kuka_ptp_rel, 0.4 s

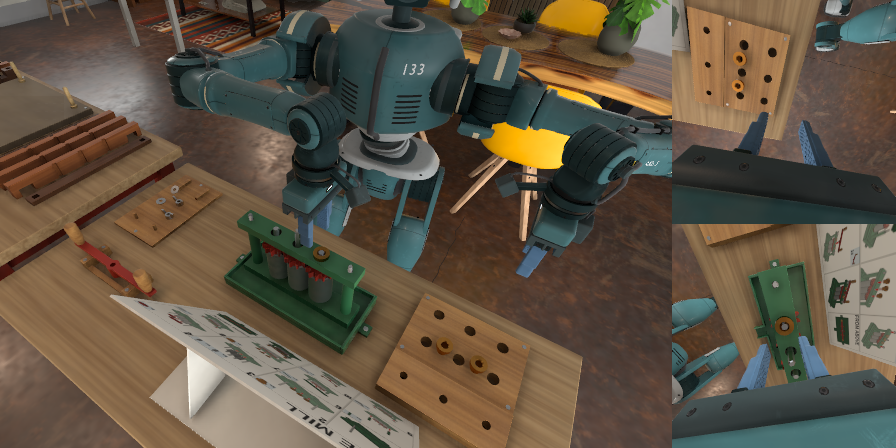R joints 98 12 -84 85 -83 98 -7, 455 4 1016, 1 0 -100, 99 -16 1, 41. L joints 94 79 -77 119 99 -104 -58, 360 352 1013, 0 0 -100, -99 16 0, 44. Torso joints 358. Base. Camera 846 181 1475, -66 -24 -72, -38 92 5

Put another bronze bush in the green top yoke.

R: PTP_REL {A1 1.04, A2 9.33, A3 2.01, A4 10.74, A5 2.51, A6 1.99, A7 1.94}
L: PTP_REL {A1 -6.73, A2 -10.70, A3 -3.81, A4 -7.03, A5 -7.64, A6 7.73, A7 2.51}
